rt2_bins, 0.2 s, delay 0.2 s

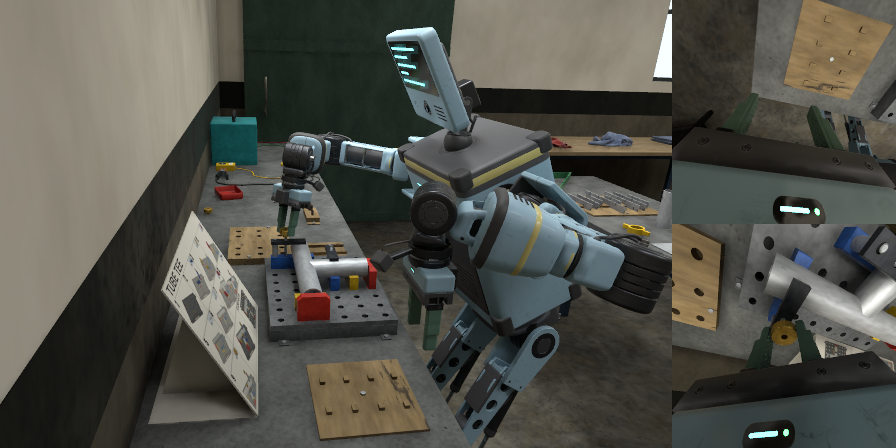R 489 -206 155, 17 11 -98, -52 86 0, 32. L 390 467 216, 0 0 -100, -11 -99 0, 69. Base. Camera 742 1140 649, -27 -91 -33, -96 27 4

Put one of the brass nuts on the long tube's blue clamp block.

0 127 128 127 128 128 128 255 128 128 128 128 128 128 95 128 128 128
